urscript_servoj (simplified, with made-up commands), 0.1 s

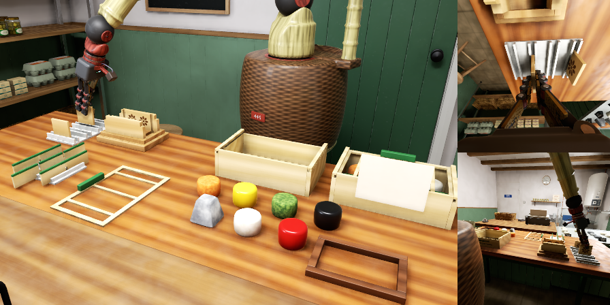R joints 28 25 56 57 -36 29 74, 622 -408 85, 12 -39 -91, 95 30 -1, 7. Torso joints 352. Base. Camera 1177 797 472, -66 -63 -41, -69 72 0
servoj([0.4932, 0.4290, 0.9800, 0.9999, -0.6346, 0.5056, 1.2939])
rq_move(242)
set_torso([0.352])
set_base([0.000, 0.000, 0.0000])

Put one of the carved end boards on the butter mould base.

servoj([0.4850, 0.3706, 0.9517, 1.0326, -0.5912, 0.5714, 1.2875])
rq_move(255)
